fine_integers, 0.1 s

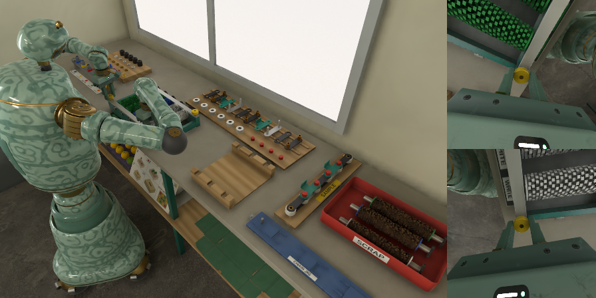R 360 -197 82, -1 1 -100, 99 11 -1, 31. L 358 201 81, -1 -1 -100, -97 -23 1, 31. Base. Camera -122 -1181 888, 50 56 -66, 74 -68 -2
35985,-19745,8154,-20892,-23349,-7,3053,35764,20075,8141,24600,-19376,-73,3078,0,0,0

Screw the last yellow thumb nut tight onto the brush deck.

35945,-19813,8116,-25984,-17478,100,2206,35761,20151,8117,19080,-24844,-115,2178,-7,1,3
